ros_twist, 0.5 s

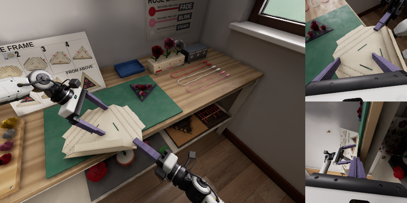R 413 28 774, 70 72 0, 0 1 -100, 2. L 526 169 794, 1 -53 -85, -100 -4 1, 128. Base. Head -6 46. Camera 150 -8 1271, 69 -7 -72, -10 -99 0

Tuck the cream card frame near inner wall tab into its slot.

right_twist: {linear: {x: -0.008, y: -0.010, z: -0.001}, angular: {x: 0.00, y: 0.00, z: 0.00}}
right_gripper: {position: 0.024}
left_twist: {linear: {x: -0.001, y: -0.001, z: -0.020}, angular: {x: 0.00, y: 0.00, z: 0.00}}
left_gripper: {position: 0.128}
cmd_vel: {linear: {x: 0.000, y: 0.000}, angular: {z: 0.000}}
head: {pan: 0.00, tilt: 0.00}
